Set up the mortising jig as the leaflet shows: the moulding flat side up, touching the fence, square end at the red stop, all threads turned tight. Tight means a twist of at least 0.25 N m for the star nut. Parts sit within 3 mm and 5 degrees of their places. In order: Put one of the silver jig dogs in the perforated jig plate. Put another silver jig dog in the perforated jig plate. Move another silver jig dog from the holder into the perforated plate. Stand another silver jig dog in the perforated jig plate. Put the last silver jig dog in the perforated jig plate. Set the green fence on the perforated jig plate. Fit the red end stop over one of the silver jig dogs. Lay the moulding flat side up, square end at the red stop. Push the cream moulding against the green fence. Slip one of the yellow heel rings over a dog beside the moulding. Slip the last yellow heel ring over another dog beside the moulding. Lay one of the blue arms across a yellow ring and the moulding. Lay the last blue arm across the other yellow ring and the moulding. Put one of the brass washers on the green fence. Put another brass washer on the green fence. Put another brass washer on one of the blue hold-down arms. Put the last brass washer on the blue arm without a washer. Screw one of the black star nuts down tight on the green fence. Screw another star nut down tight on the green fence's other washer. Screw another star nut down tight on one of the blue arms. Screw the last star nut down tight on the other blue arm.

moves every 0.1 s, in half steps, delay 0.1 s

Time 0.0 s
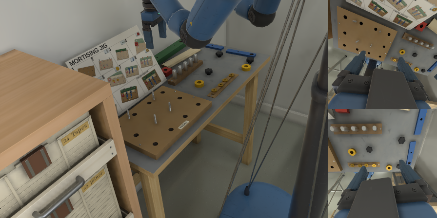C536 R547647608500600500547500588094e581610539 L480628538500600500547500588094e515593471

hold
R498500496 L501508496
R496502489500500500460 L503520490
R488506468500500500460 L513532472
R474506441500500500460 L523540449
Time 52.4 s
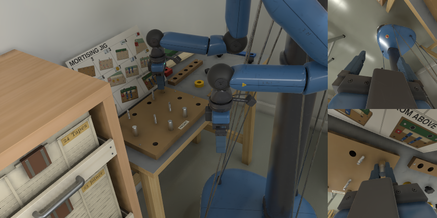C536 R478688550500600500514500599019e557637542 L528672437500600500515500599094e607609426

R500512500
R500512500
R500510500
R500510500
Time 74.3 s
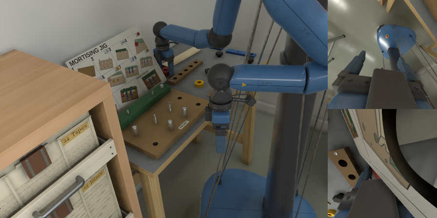C536 R482699603500600500423500564066e544635553 L528672437500600500515500599094e607609426

hold
hold
hold
hold
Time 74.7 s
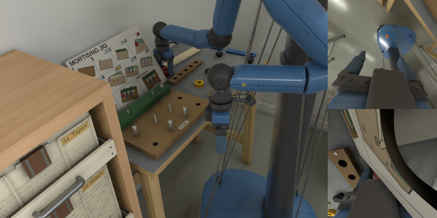C536 R482699603500600500423500564053e544635553 L528672437500600500515500599094e607609426

hold
hold
hold
R500482500
R500462500
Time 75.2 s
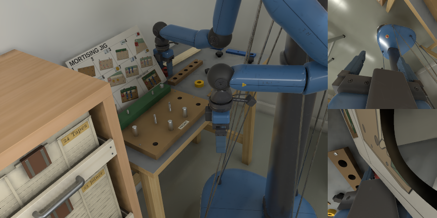C536 R482699603500600500423500564049e544635553 L528672437500600500515500599094e607609426

R502444499
R502430499
R504422495
R509422488
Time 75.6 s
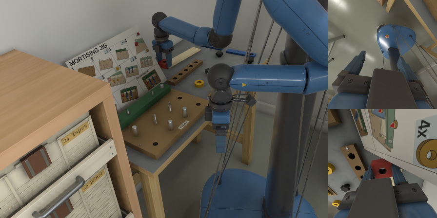C536 R482686603500600501423499564049e544635553 L528672437500600500515500599094e607609426

R524432466
R539446443
R548468418497498499500
R550488398
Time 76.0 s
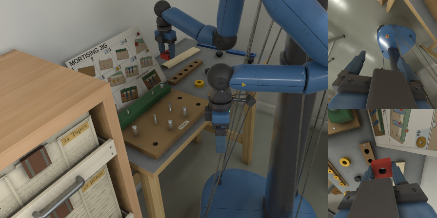C536 R488672594500600501423499564049e548636549 L528672437500600500515500599094e607609426

R541500387
R525502382
R505504380500498500500
R489506380
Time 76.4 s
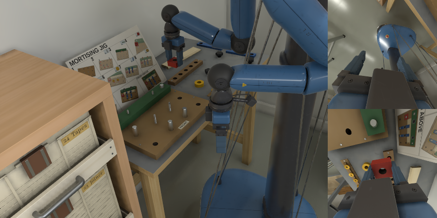C536 R495671569500600501423500564049e564636539 L528672437500600500515500599094e607609426

R470506383
R456506387
R445508391
R435508394
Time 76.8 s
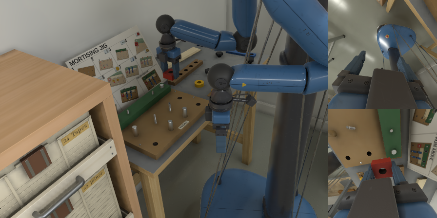C536 R489672544500600501422499563049e566636541 L528672437500600500515500599094e607609426

R430508397
R428508398498498501500
R427508399
R426510397
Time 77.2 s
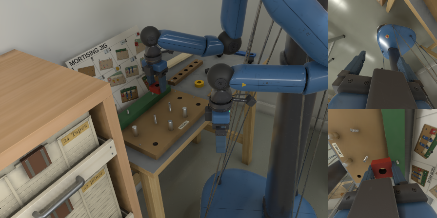C536 R474674522500600501422500562049e551636540 L528672437500600500515500599094e607609426

R427510396
R433510395
R443512392
R451512390498498501500
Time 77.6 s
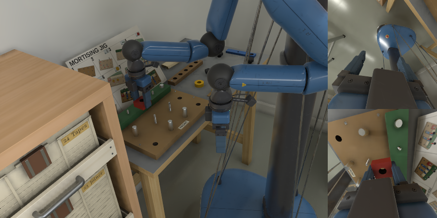C536 R459676500500600501422500562049e533633532 L528672437500600500515500599094e607609426

R466512400
R480514417
R493514447
R499510473
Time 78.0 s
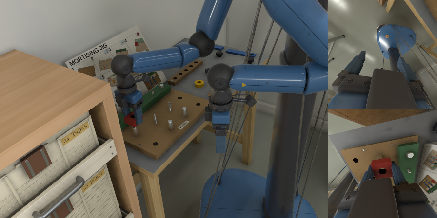C536 R453679481500600501421500562049e522627521 L528672437500600500515500599094e607609426

R500506491
hold
hold
hold
R500502500
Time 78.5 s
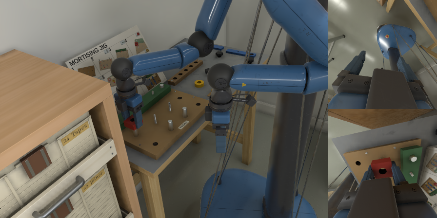C536 R453681479500600500421500562049e521626520 L528672437500600500515500599094e607609426

R502506499
R503508501500498500500
R501510502
R500510500
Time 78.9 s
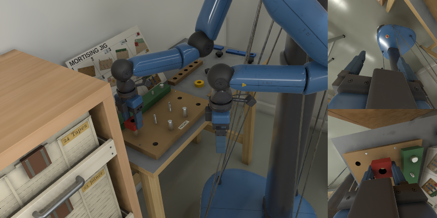C536 R453682479500600500421500561049e521626520 L528672437500600500515500599094e607609426

R500510500
R500510500
R500510500
R500510500
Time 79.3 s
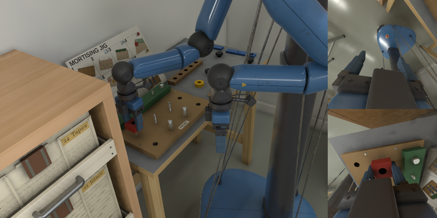C536 R453684479500600500421500561049e521626520 L528672437500600500515500599094e607609426

R500510500
R500510500
R500510500
R500510500
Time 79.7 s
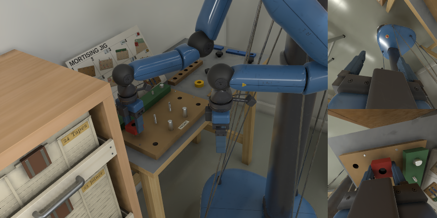C536 R453687479500600500421500561049e521626520 L528672437500600500515500599094e607609426

R500510500
R500510500
R500510500
R500510500
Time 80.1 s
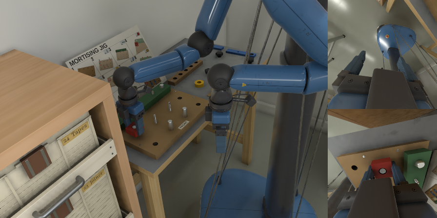C536 R453689479500600500421500561049e521626520 L528672437500600500515500599094e607609426

R500510500
R500510500
R500510500
R500508500500500500511
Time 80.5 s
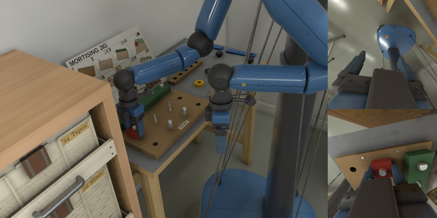C536 R453692479500600500421500561049e521626520 L528672437500600500515500599094e607609426

R500504500
R502502499
hold
hold
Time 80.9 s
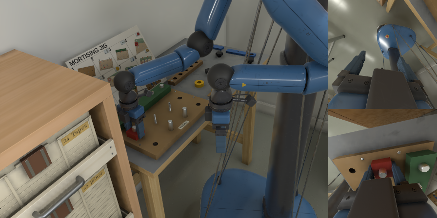C536 R453693479500600500421500561057e521626519 L528672437500600500515500599094e607609426

hold
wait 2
R500482500
R500464500
R500454500
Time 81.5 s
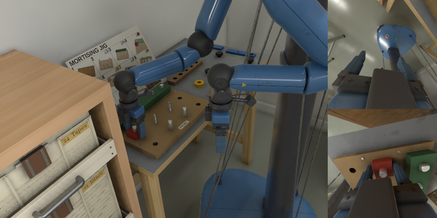C536 R453692479500600500421500561060e521626520 L528672437500600500515500599094e607609426

R501454502500500500510
R502456508
R505462518
R514470540500502500500
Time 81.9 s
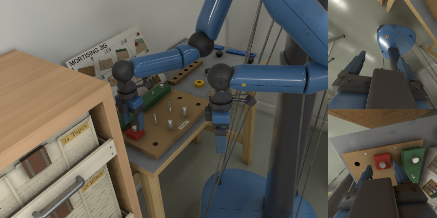C536 R453682479500600500421500561068e522626520 L528672437500600500515500599094e607609426

R524478567
R534482591499502498500
R539486609501504497500
R541490617502504499500
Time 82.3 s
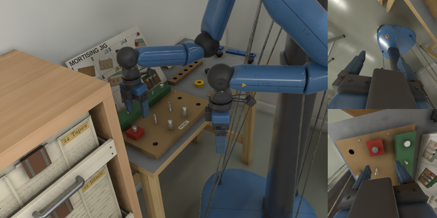C536 R458676493500600499422500562070e529631528 L528672437500600500515500599094e607609426

R542492619
R541494617500502500500
R541496617
R542498619502504499500
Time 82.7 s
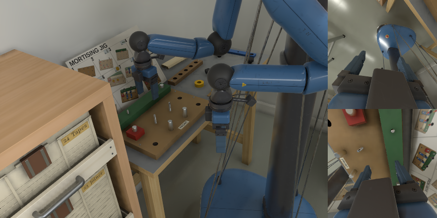C536 R467674518500600499423500564070e542635538 L528672437500600500515500599094e607609426

R542500619
R542502619
R542502619503502501500
R542504619503504501500
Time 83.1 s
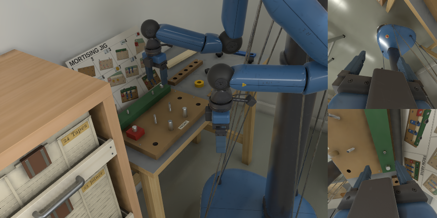C536 R476674544500600499424501565070e553637542 L528672437500600500515500599094e607609426

R542506619502504499500
R539506618
R540508620502502499500
R540512620502504499500
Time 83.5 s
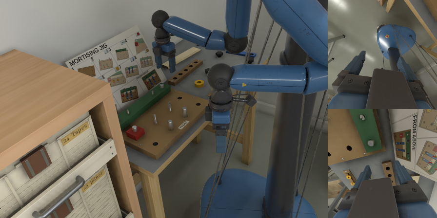C536 R486674569500600499425501567070e557637542 L528672437500600500515500599094e607609426

R540516620
R540518620504502500500
R543520620
R541522621502504499500
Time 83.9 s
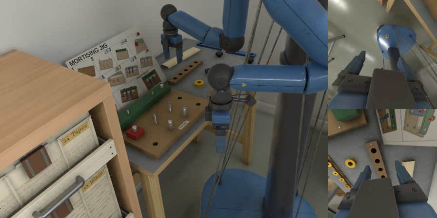C536 R495678595500600499427500568070e554636545 L528672437500600500515500599094e607609426

R540522620
R541522621502502499500
R541524621502502499500
R540524620502504499500
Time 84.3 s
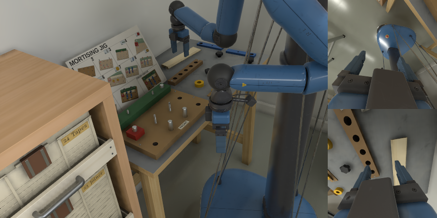C536 R504682621500600499428501570070e549635556 L528672437500600500515500599094e607609426

R541522617
R538518603503502501500
R529516583503502501500
R516514553502502499500
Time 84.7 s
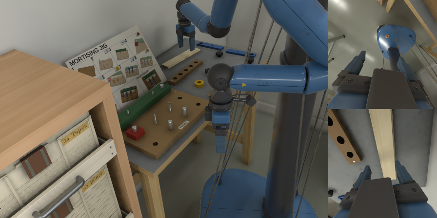C536 R513687645500600499430500571070e545630572 L528672437500600500515500599094e607609426

R509512527
hold
hold
R500500500
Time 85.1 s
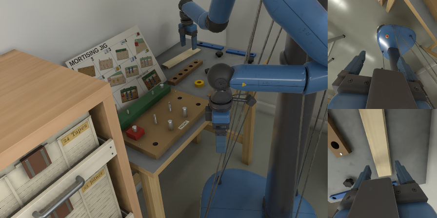C536 R515690652500600500430500572070e544628578 L528672437500600500515500599094e607609426

hold
R499498498
R492492493
R481488483
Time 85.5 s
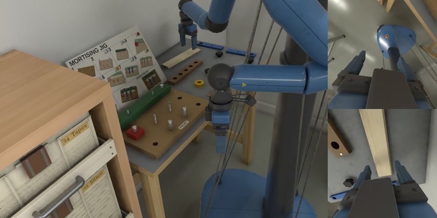C536 R515689652500600500430500572070e544628578 L528672437500600500515500599094e607609426

R464494465
R452510452
R458540459
R474562475
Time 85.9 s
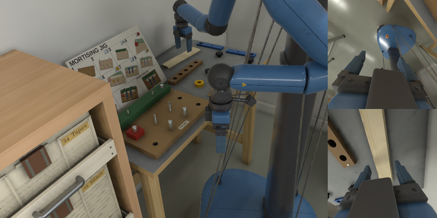C536 R507690644500600500430500572070e543630574 L528672437500600500515500599094e607609426

R489552488
R496526498
R501508502
hold
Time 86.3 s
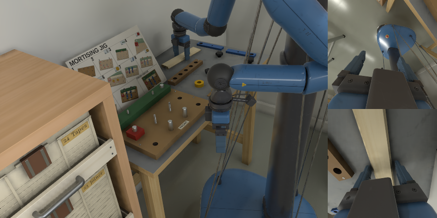C536 R504700642500600500430500572070e542630572 L528672437500600500515500599094e607609426

hold
R499500498500500500475
hold
hold
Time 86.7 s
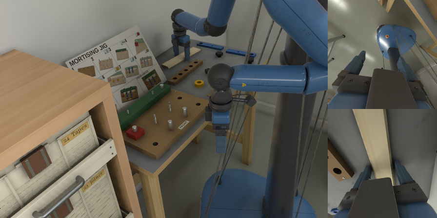C536 R504700642500600500430500572070e542630572 L528672437500600500515500599094e607609426

R501500502
hold
hold
hold
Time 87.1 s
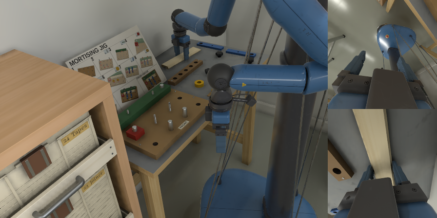C536 R505700642500600500430500572055e542630573 L528672437500600500515500599094e607609426

hold
R500482500
R501462497
R502448492
R504440482
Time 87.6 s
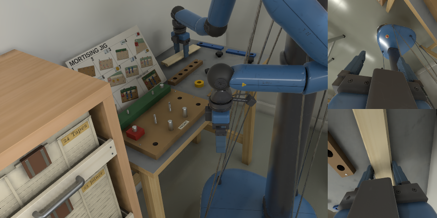C536 R505695642500600500430500572055e542630572 L528672437500600500515500599094e607609426

R508434457500498500500
R511434427500496500500
R512438399
R510444379498496501500
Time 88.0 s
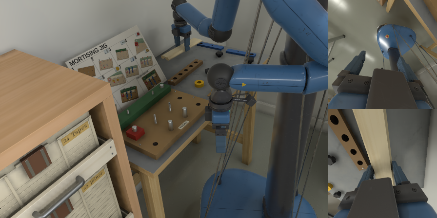C536 R506680630500600501429499571055e546633564 L528672437500600500515500599094e607609426

R506458370
R503470367497496499500
R497484369
R489494371499496498500
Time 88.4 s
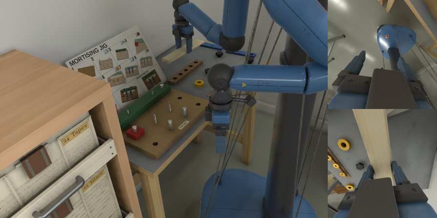C536 R507672602500600501427499569055e555637546 L528672437500600500515500599094e607609426

R482498372
R477500370498496501500
R472504373
R465506375498496501500
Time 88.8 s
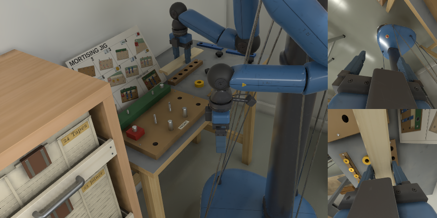C536 R503671574500600501426500567055e568636536 L528672437500600500515500599094e607609426

R458508377498496501500
R450508379498496501500
R443510380496496500500
R440514382496496500500
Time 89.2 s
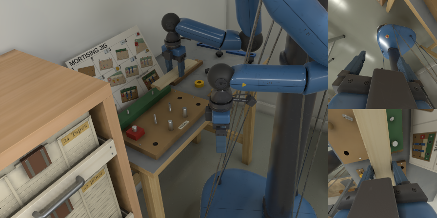C536 R494673548500600501424499565055e571636540 L528672437500600500515500599094e607609426

R435516385498496501500
R433518391
R438522407498498501500
R446526425
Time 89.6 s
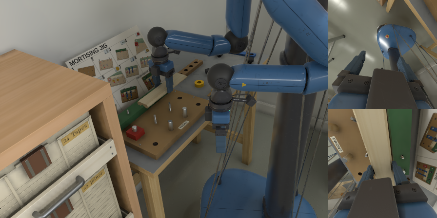C536 R480676524500600501422500563055e558637542 L528672437500600500515500599094e607609426

R464530454498498501500
R482532476
R494526490
R499516498
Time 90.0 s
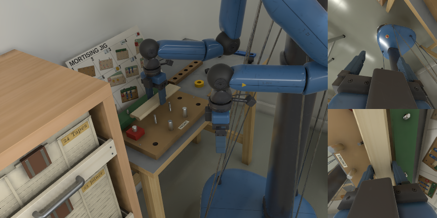C536 R474683515500600500421500562055e549636539 L528672437500600500515500599094e607609426

hold
R500502500
hold
hold
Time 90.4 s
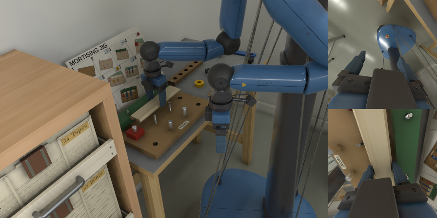C536 R474685515500600500421500562055e550636539 L528672437500600500515500599094e607609426

hold
R500502500
R502508499
R502510499
R500510500
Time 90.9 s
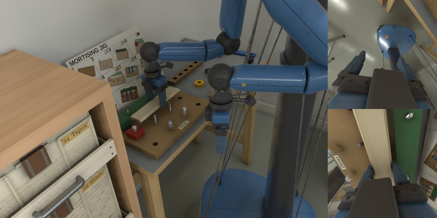C536 R474685515500600500422500562055e550636539 L528672437500600500515500599094e607609426

R500510500
R500510500
R500510500
R500508500
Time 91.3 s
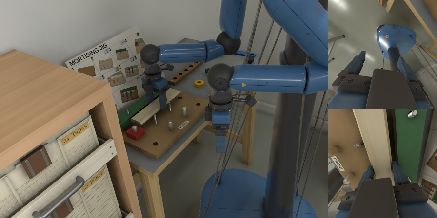C536 R474688515500600500421500562055e550636539 L528672437500600500515500599094e607609426

R500508500
R500510500
R500510500
R500510500
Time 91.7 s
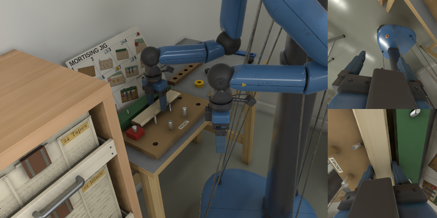C536 R474690515500600500421500562055e550636539 L528672437500600500515500599094e607609426

R500510500
R500508500
R499504498
R498502497
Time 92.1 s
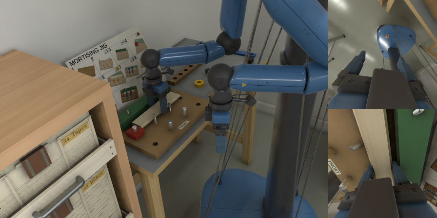C536 R474693515500600500421500562055e550636539 L528672437500600500515500599094e607609426

R497502495
hold
R496500498
R495500496500498500510
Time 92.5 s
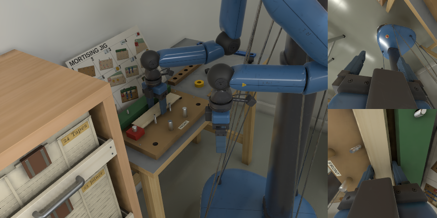C536 R473693515500600500422500562055e550636539 L528672437500600500515500599094e607609426

R498502497500498500507
R499502498500500500500
hold
hold
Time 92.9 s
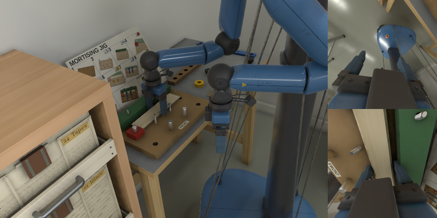C536 R473694514500600500421500561065e549636539 L528672437500600500515500599094e607609426

hold
hold
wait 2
R500482500
R502464499
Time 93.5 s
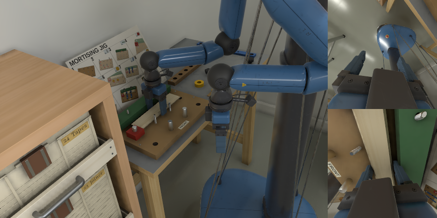C536 R473694514500600500421500562062e549636539 L528672437500600500515500599094e607609426

R507464496
R513474490
R530486476
R548496463
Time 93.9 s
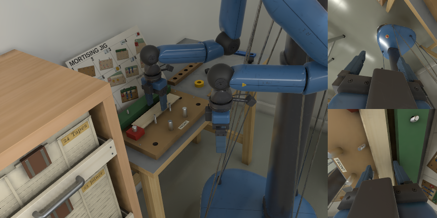C536 R474687513500600500421500561062e549636539 L528672437500600500515500599094e607609426

R555506459
R553512460
R536520470
R519526485
